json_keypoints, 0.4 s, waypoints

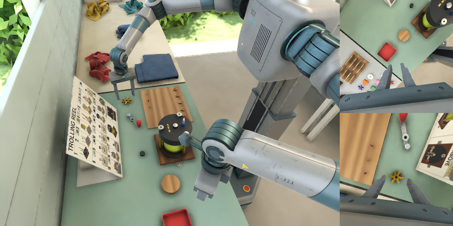R 644 -266 43, 0 0 -100, 98 18 0, 77. L 453 431 265, 0 0 -100, -63 -77 0, 31. Base. Camera 626 639 874, -18 -65 -74, -97 23 3
{"right": {"points": [644.7, -266.0, 163.3, 596.4, -274.5, 43.5, 692.1, -257.2, 43.2]}, "left": {"points": [453.0, 430.5, 384.9, 436.7, 410.9, 264.9, 469.0, 450.2, 264.8]}, "base": [0.0, 0.0, 0.000]}

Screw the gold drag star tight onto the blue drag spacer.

{"right": {"points": [643.7, -265.5, 127.4, 596.3, -274.9, 7.3, 691.6, -255.7, 7.5]}, "left": {"points": [452.9, 430.3, 384.9, 436.6, 410.9, 264.9, 468.8, 450.1, 264.9]}}
